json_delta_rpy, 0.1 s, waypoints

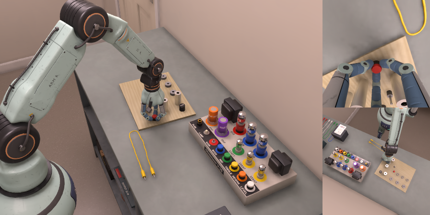R 487 149 28, 1 0 -100, -42 91 0, 16, tips 0 -15 146, 14 8 146, -15 9 146. Base. Camera 84 -777 951, 32 68 -66, 89 -46 -4

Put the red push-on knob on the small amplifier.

{"arm": {"position": {"x": 0.0, "y": 0.0, "z": 4.0}, "grip": 0.01, "thumb": {"thumb_x": 0.0, "thumb_y": 9.5, "thumb_z": -4.6}, "index": {"index_x": -13.1, "index_y": -7.7, "index_z": -7.3}, "middle": {"middle_x": 13.2, "middle_y": -7.8, "middle_z": -6.6}}, "base": {"forward": 0.5, "left": -0.1, "turn_left": 0.0}}
